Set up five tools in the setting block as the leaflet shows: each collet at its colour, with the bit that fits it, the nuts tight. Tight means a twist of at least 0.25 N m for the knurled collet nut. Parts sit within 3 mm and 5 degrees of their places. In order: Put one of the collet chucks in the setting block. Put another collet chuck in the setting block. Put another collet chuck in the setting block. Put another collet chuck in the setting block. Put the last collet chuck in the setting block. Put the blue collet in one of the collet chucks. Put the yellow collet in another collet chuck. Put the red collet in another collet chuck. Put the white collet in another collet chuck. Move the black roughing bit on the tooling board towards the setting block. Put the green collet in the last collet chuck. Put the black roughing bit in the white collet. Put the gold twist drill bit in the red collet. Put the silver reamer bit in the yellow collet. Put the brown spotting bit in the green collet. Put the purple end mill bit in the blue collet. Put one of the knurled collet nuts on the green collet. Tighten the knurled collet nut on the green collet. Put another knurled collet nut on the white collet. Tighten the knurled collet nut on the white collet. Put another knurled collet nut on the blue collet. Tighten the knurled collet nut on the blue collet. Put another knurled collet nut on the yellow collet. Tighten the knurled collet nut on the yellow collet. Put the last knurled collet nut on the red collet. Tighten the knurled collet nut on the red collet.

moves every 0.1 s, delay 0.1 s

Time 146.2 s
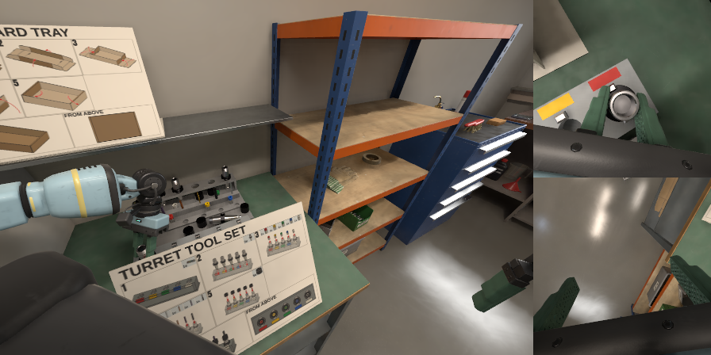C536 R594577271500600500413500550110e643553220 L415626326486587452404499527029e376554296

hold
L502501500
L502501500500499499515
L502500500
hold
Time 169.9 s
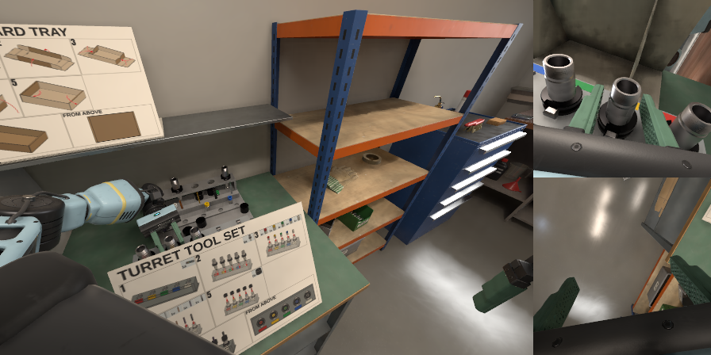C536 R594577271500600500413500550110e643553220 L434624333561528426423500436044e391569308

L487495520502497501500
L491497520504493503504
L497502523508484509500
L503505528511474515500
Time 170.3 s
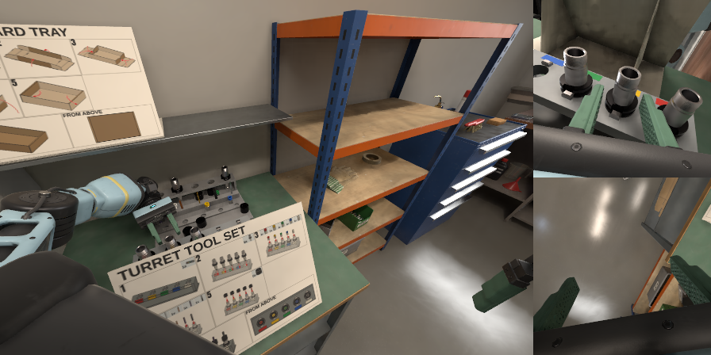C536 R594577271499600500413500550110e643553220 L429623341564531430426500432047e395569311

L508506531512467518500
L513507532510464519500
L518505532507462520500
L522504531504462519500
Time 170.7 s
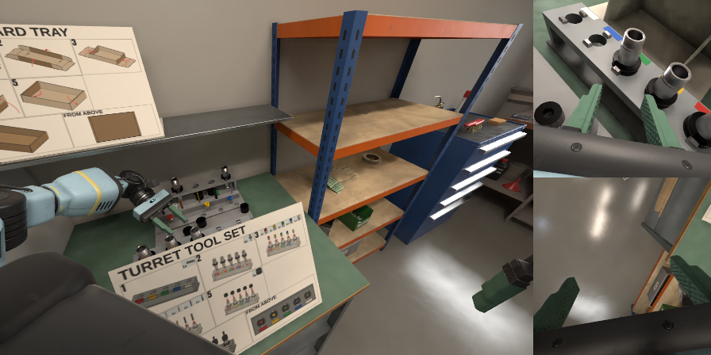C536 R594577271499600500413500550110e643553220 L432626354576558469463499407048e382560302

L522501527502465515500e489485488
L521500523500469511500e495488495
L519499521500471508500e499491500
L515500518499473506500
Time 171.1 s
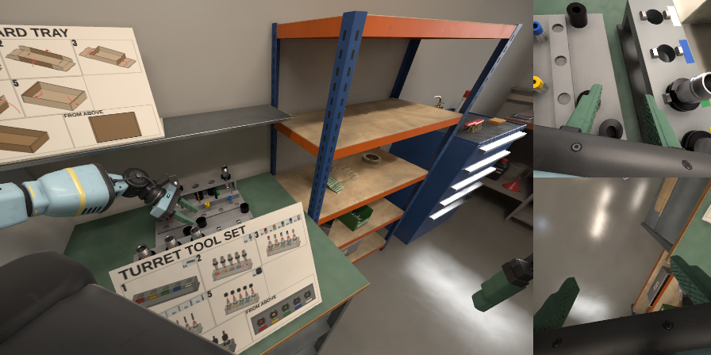C536 R594577271500600500413500550110e643553220 L441626366565575509515499401048e376554296

L511495518499475503500
L508497516499476502500
L504496516499476502500
L498495516500476500500
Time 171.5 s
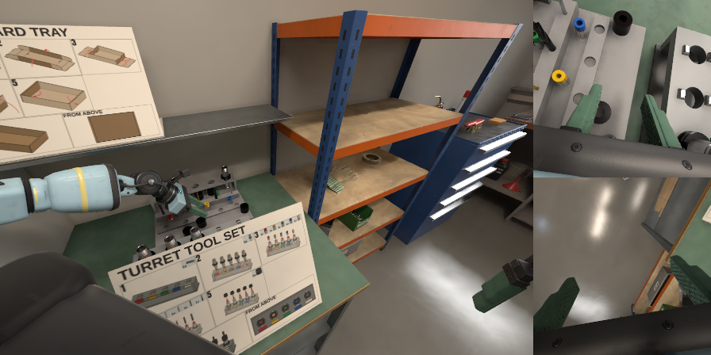C536 R594577271500600500413500550110e643553220 L446626374553579531551500414048e377551298

L493495516501475499500
L491495515502475498500e501494501
L489494515503475498500
L486494515504475498500
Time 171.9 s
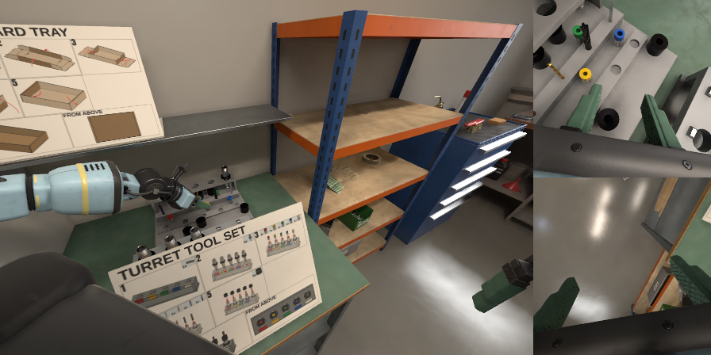C536 R594577271500600500413500550110e643553220 L444623382537577551581500441048e378549299

L485496515505475498500
L483495516506473498500
L480495517507470498500
L478495518509467498500
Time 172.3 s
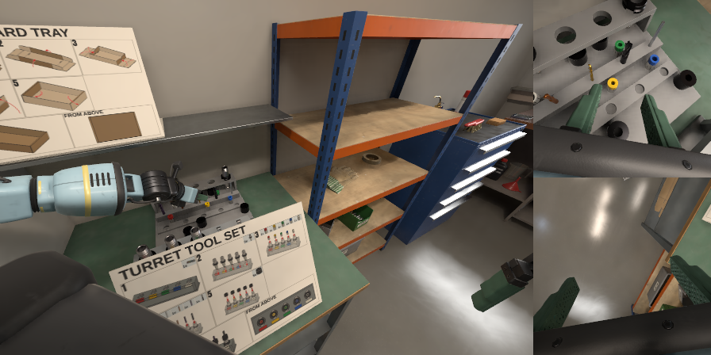C536 R594577271499600500413500550110e643553220 L438621387519573565596501471048e379551299

L474496520511464500500e515505517
L468497520512461501500e522506523
L464498520515460504500e528510526
L463498518516462507500e533513527
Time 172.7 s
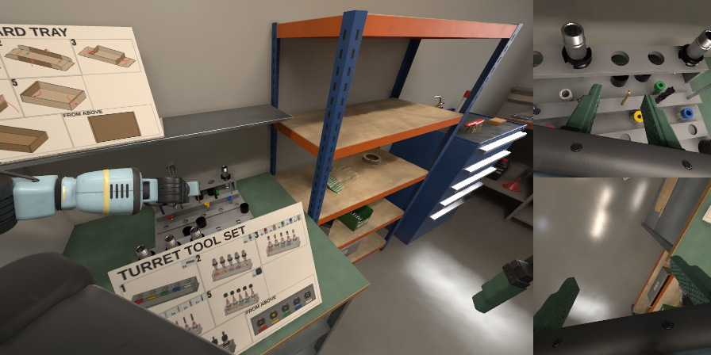C536 R594577271499600500413500550110e643553220 L426619395482562576597500523048e384553305

L468502516513470508500e532514523
L474504515510479507500e527513517
L484503509506489504500
hold
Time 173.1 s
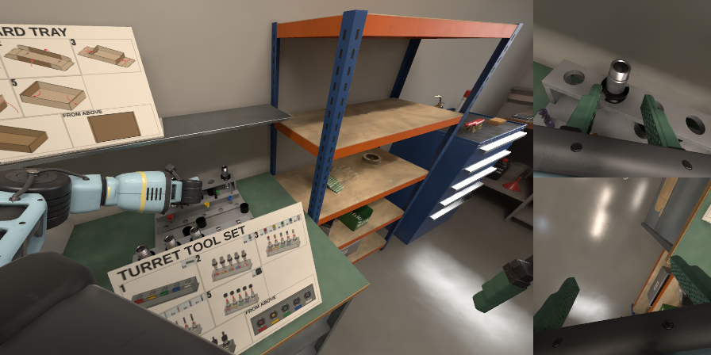C536 R594577271500600500413500550110e643553220 L412620403443543570578500563048e397559315

hold
hold
L492505509
L485510517
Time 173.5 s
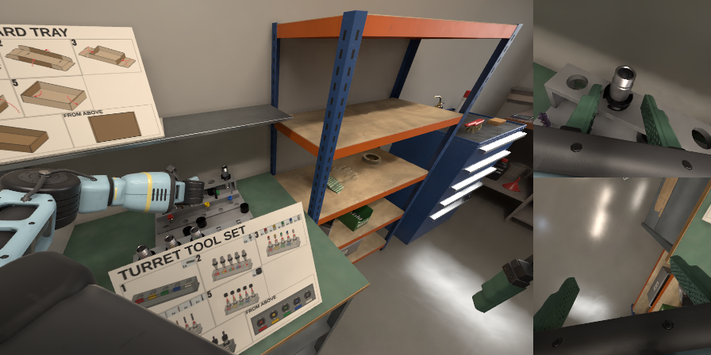C536 R594577271500600500413500550110e643553220 L411620404440541569576499565048e398559316

L483512519500501500500
L486510517500501500500
L491506510
L497503504500500500460
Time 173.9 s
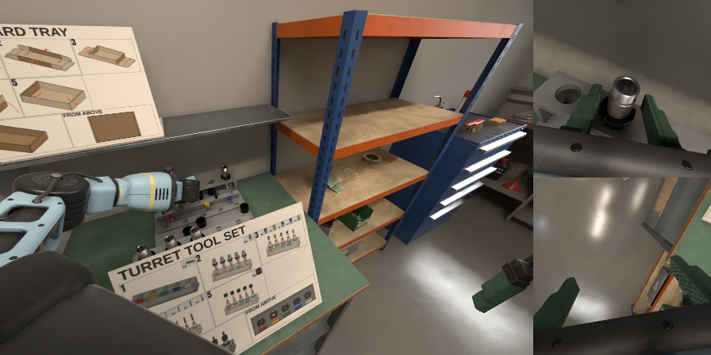C536 R594577271500600500413500550110e643553220 L404625411441541569576500565048e402563317

L499500502500500500460
L499500501500500500460
L500500500500500500468
hold
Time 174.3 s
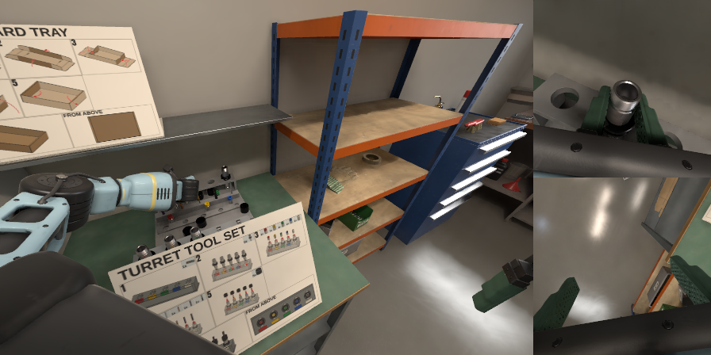C536 R594577271500600500413500550110e643553220 L403625412441541569576500565029e402563317

hold
L500498500
L500488500
L500476500
L500467500
L500467498e491483496
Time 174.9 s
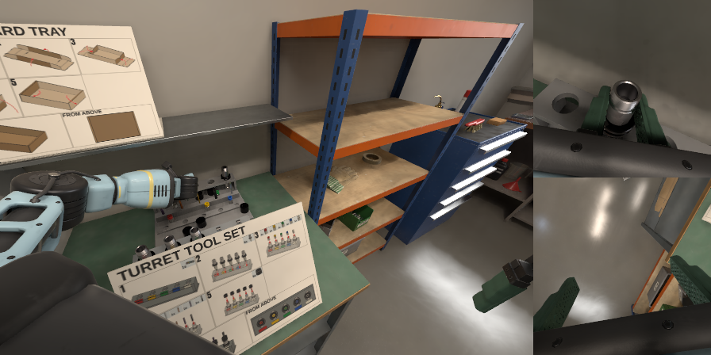C536 R594577271500600500413500550110e643553219 L403620412441541569576500565029e400560316

L501471499
L501476500500501500500
L506483496499504500500
L512485491500508500500
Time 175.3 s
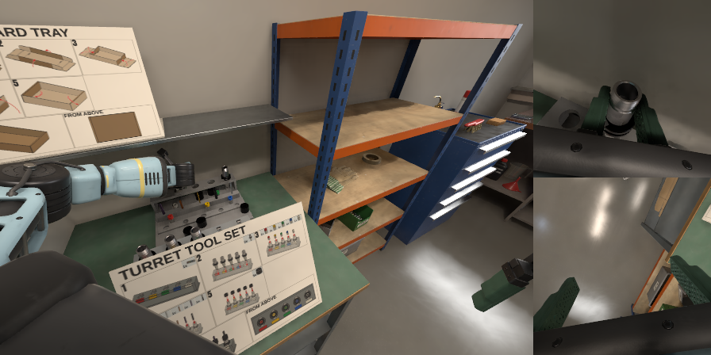C536 R594577271500600500413500550110e643553220 L404609412441541569576500565029e396555315

L521493485498514498500
L531500480495521497500
L542504476492529496500
L550507472489535496500e475493477
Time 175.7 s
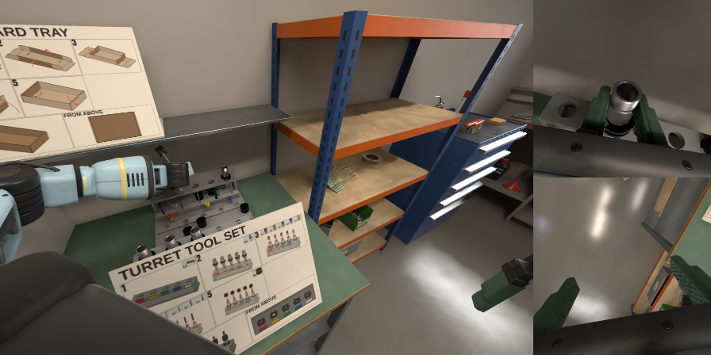C536 R594577271499600500413500550110e643553220 L413606406458546578588500547029e388552309

L554504472491539498500e479493479
L556501472494541500500e484496482
L556497473498541500500e488497485
L553495474501540500500
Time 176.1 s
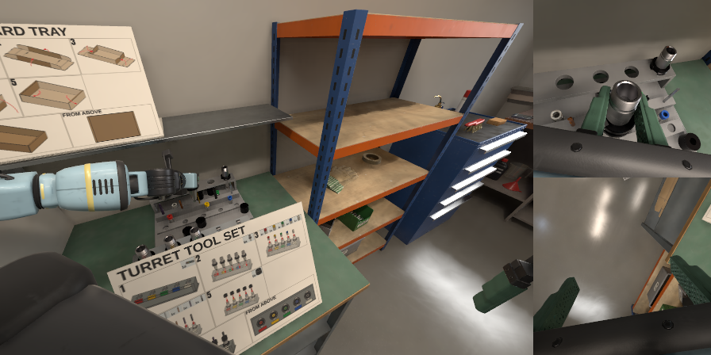C536 R594577271500600500413500550110e643553219 L435608394505558581600500493029e379550299

L542496478502535499500
L532496482502528499500
L527496483502525499500
L523496486501521499500e504486505
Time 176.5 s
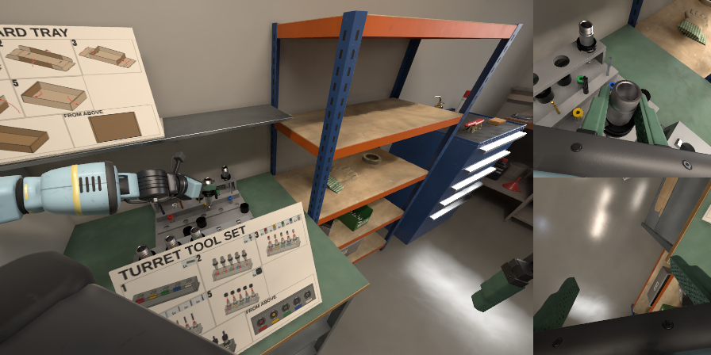C536 R594577271499600500413500550110e643553220 L455607384549556567581500441029e376548296

L515496492501513498500e505485506
L510497494501509499500e505487505
L509499493500508499500
L507497495501507499500
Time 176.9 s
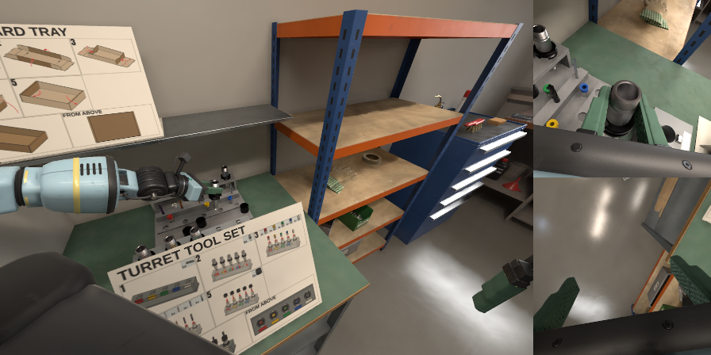C536 R594577271500600500413500550110e643553220 L461606380561555557568500427029e378543298

L506499497502506500500
L506498496501506499500
L505498494500507499500
L504496494501508499500
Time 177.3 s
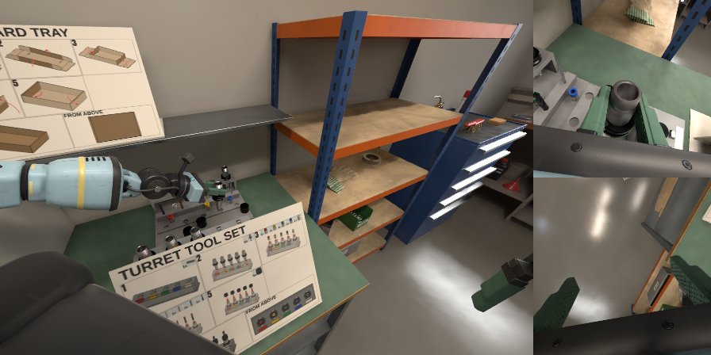C536 R594577271499600500413500550110e643553220 L464606378567553552561500421029e379543299

L506495494501508499500
L507497494501507499500
L508498494501508499500
L511497489501513498500
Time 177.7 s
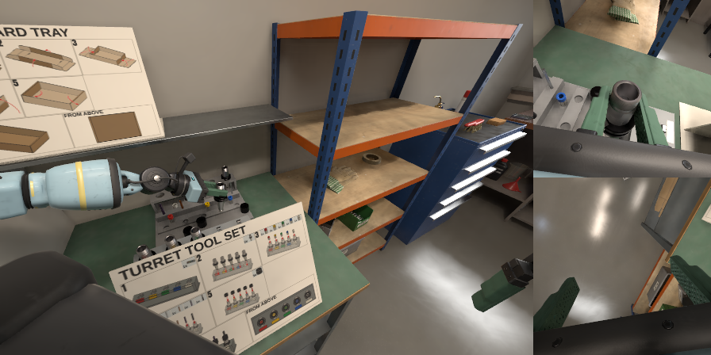C536 R594577271500600500413500550110e643553220 L467605376573552544552500415029e378549298

L516496484502519497500
L520495481503523496500
L522494479502526495500
L524494475501530494500
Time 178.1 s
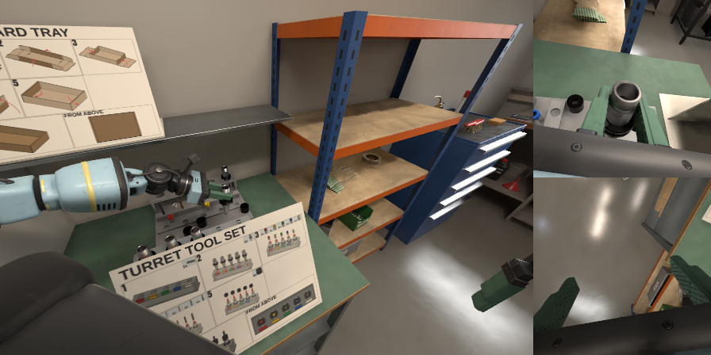C536 R594577271500600500413500550110e643553220 L473604370584549525528500404029e380554300

L522498476501529494500
L516505483501521495500
L509508490500512497500
L504505495
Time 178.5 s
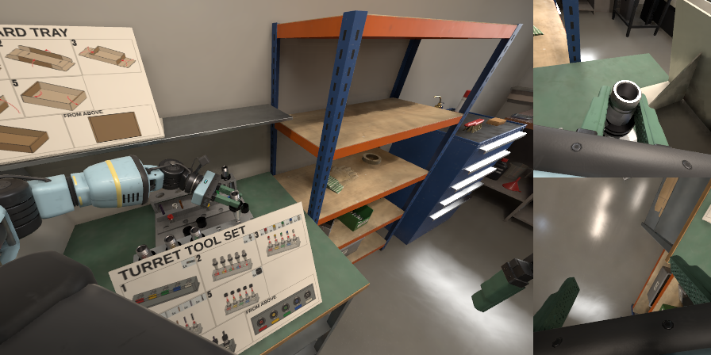C536 R594577271500600500413500550110e643553220 L482604360591541490489500401029e387559307

hold
hold
hold
L500512501
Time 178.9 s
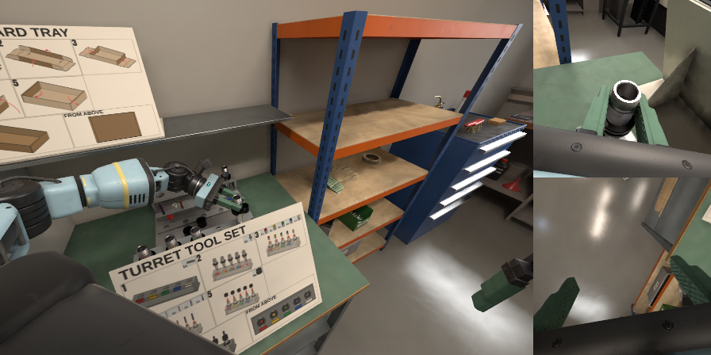C536 R594577271500600500413500550110e643553220 L484606359590541486485500401029e389560308

L500525501
L500534500
L500534501
L500527500
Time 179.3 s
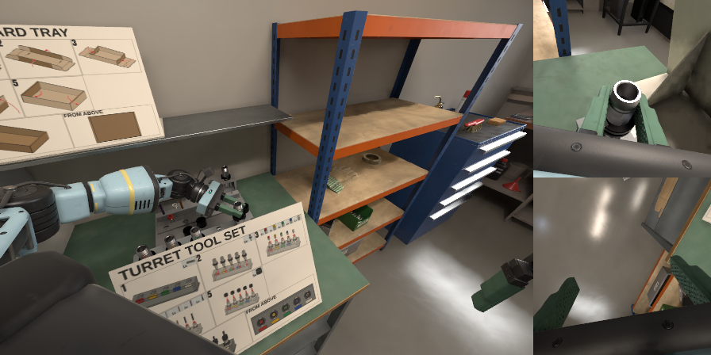C536 R594577271499600500413500550110e643553220 L483615359590541486485500401029e391564309

L500516500
L500509500
L500506500
L499504500
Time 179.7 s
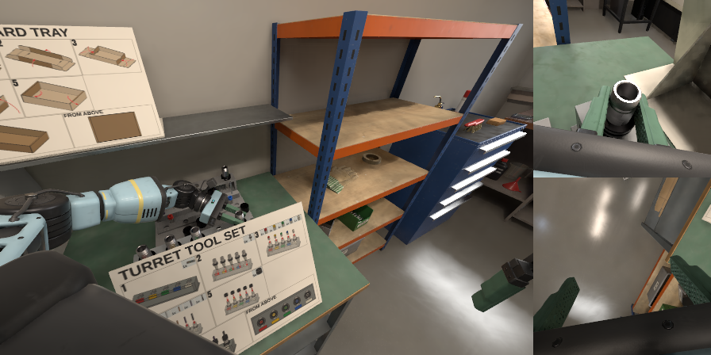C536 R594577271500600500413500550110e643553220 L484625359590541486485500401029e394569310

hold
hold
hold
L500500500501500500515
hold
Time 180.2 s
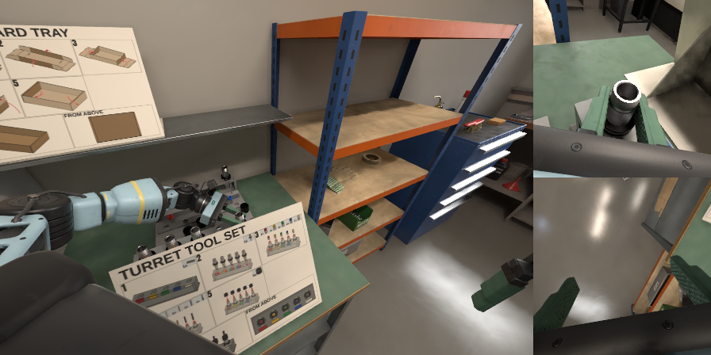C536 R594577271499600500413500550110e643553220 L484625359590541486485500401029e394570310

L500500500500500500500
hold
L498500500
L487496502
L476492504
